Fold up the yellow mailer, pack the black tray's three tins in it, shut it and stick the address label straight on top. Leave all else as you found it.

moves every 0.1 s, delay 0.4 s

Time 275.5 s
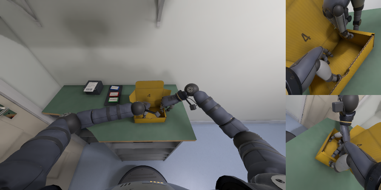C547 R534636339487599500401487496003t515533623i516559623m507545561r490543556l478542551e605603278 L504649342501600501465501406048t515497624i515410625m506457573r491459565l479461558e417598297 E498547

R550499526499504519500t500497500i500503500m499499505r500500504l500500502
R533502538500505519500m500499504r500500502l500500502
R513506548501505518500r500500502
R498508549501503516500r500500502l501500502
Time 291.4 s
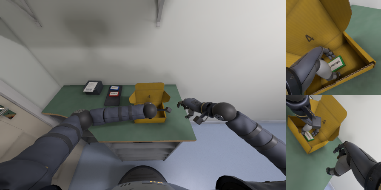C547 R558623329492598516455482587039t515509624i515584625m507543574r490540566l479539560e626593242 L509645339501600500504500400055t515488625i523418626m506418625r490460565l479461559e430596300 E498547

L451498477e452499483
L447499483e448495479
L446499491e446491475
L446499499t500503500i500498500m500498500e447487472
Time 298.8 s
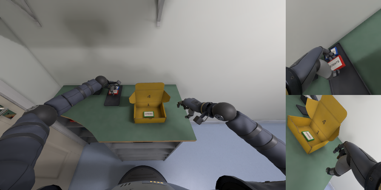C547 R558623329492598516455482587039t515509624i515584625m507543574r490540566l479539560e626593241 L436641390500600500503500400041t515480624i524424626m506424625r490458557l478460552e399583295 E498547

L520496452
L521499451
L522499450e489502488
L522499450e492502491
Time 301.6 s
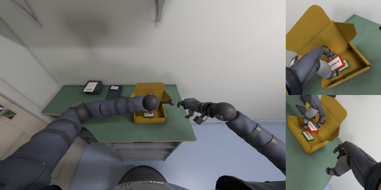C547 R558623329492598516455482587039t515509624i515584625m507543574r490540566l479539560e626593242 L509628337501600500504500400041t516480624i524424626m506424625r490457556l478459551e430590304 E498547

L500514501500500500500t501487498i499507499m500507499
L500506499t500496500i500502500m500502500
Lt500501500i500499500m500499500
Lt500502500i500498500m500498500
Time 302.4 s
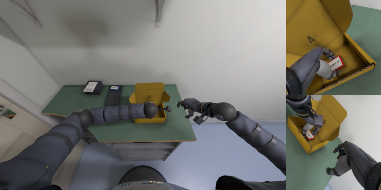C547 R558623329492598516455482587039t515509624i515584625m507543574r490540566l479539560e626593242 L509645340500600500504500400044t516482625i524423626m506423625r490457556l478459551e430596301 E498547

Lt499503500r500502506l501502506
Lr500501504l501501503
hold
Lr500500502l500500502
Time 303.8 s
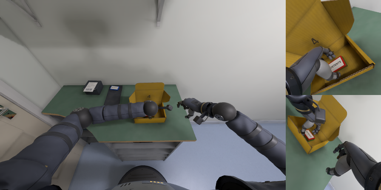C547 R558623329492598516455482587039t515509624i515584625m507543574r490540566l479539560e626593242 L509639339500600500505500400056t515489625i524418626m507418625r490459565l479461559e430595301 E498547

L452498480499501500500
L450499486499502500500e448493479
L448498493e446487476
L448498500500502500500t500504500i500496500m500495500e447484472
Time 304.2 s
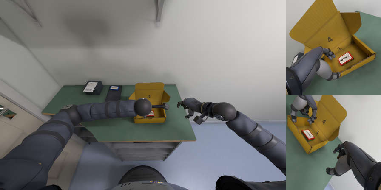C547 R558623329492598516455482587039t515509624i515584625m507543574r490540566l479539560e626593242 L498627330500600501504501400056t515489625i524418626m507418625r490460566l479461560e421591302 E498547

L452498512500503500500t500512500i500487500m500487500
L456499523499503500500t500519499i500483500m500481500
L464500535499503500500
L471501543500503500500i500492499
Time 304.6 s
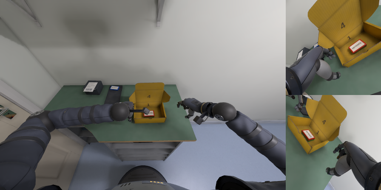C547 R558623329492598516455482587039t515509624i515584625m507543574r490540566l479539560e626593242 L477626325500600500501500400056t515489625i524418626m507418625r490460566l479461560e399588293 E498547

L476501547t500503500
L477501547501502500500e500490504
L477502547501503500500
L477502547
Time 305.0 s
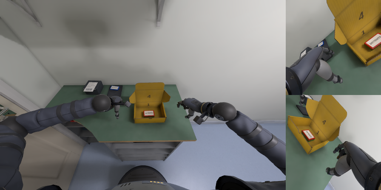C547 R558623329492598516455482587039t515509624i515584625m507543574r490540566l479539560e626593242 L459626336500600499497499400093t515507624i524400626m507399625r490460566l479461560e383581282 E498547

L478501547500502500500
L478501547500503500500
L477501547
L478502547501502500500
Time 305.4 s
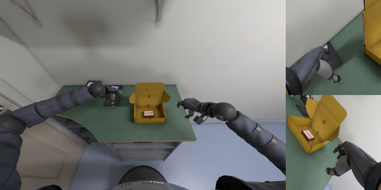C547 R558623329492598516455482587039t515509624i515584625m507543574r490540566l479539560e626593242 L449627357500600499493499400096t515509624i524398625m507398625r490460566l479461560e382577283 E498547

L480505547501502501500e521496520
L482508546501502501500
L489513539
L496518531500501500500
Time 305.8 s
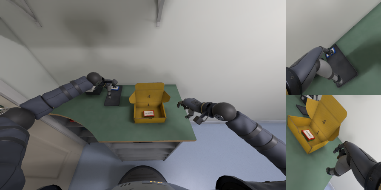C547 R558623329492598516455482587039t515509624i515584625m507543574r490540566l479539560e626593242 L439627377500600499490499401096t515509624i524397625m507398625r490460566l479461560e386576288 E498547

L501522526
L503523522
L504516513
hold
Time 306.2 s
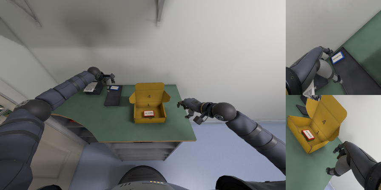C547 R558623329492598516455482587039t515509624i515584625m507543574r490540566l479539560e626593241 L432632396500600499487499401096t515509624i524397625m507398625r490460566l479461560e397576297 E498547

L500500500501500500500
hold
hold
hold
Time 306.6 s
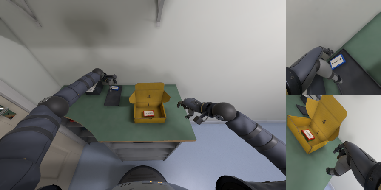C547 R558623329492598516455482588039t515509624i515584625m507543574r490540566l479539560e626593241 L432639403500600499487499401096t515509624i524397625m507398625r490460566l479461560e410578303 E498547

L501509501
L501517502
L501518502500501500500
L500514501
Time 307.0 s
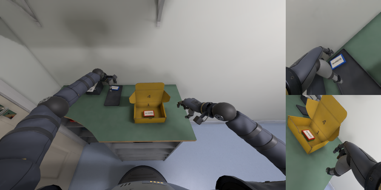C547 R558623329492598516455482587039t515509624i515584625m507543574r490540566l479539560e626593242 L433639403500600500487500401096t515509624i524397625m507398625r490460566l479461560e410579303 E498547

L500508500
hold
hold
Lt500498500i500502500
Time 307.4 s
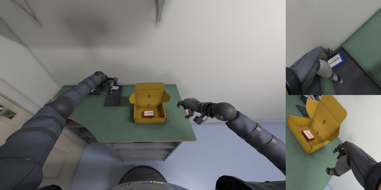C547 R558623329492598516455482587039t515509624i515584625m507543574r490540566l479539560e626593242 L433645404500600499486499401096t515509624i524397625m507398625r490460566l479461560e414581304 E498547

Lt500494501i499504501m500503500r500500499
Lt500498500i500502500m500502500r500499500
L500500500t500494501i500504501m500504500r500500499l500500499
Lt500499500i500503500m500503500r500500501l500501500
Lt500496500i500501500r500500499
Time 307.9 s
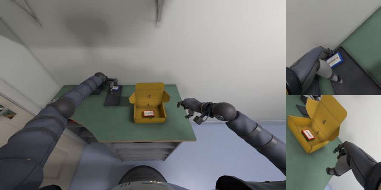C547 R558623329492598516455482587039t515509624i515584625m507543574r490540566l479539560e626593242 L433647404500600500486500401094t515507624i524399625m507398625r490460566l479461560e415582304 E498547

Lt500491501i500503500m500504500r500500498l500500498
Lt500484501i499507501m500508500r500500497l501500497
L500500500t500501499i500502499m500503500r500500501l500500501
Lt500503499i500500499m500501500l500500502
Lt500508499m500498500
Lt500502500i500501500m500501500
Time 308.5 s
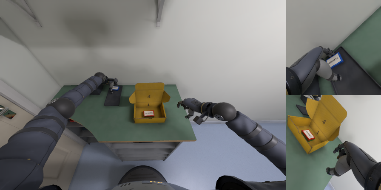C547 R558623329492598516455482587039t515509624i515584625m507543574r490540566l479539560e626593242 L433647404500600500486500401078t515497625i524404626m506404625r490460564l478461558e415582304 E498547

Lt500496500i500504501m500503500
Lt500499500i500502500m500502500
Lt500495500i500504500m500503500r500500499
Lt500490500i500506500m500505500r500500497l501500497
L500501500t500485499i500509500m500508499
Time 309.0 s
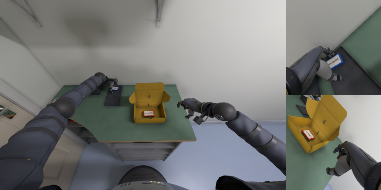C547 R558623329492598516455482587039t515509624i515584625m507543574r490540566l479539560e626593242 L433647404500600500486500401077t515498625i524406625m506407625r490460566l478461559e415582304 E498547

Lt500500499i500503500m500503500r500500501l500500501
L500502499t500505500l500500502
L500503499t500504500i500501500m500502500
L499503500r500500501
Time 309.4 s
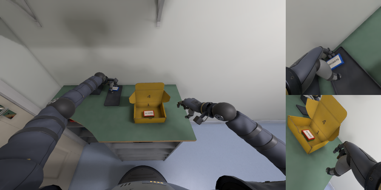C547 R558623329492598516455482587039t515509624i515584625m507543574r490540566l479539560e626593242 L433647404500600500486500401066t515493625i523411625m506411625r490460565l479461559e415582304 E498547

L500502500t500496500i500504500m500504500
L500502499i500501500m500501500
L500502499t500492500i500503500m500503500r500500498l500500499
Lt500487498i500506499m500506499r500500497l501500497
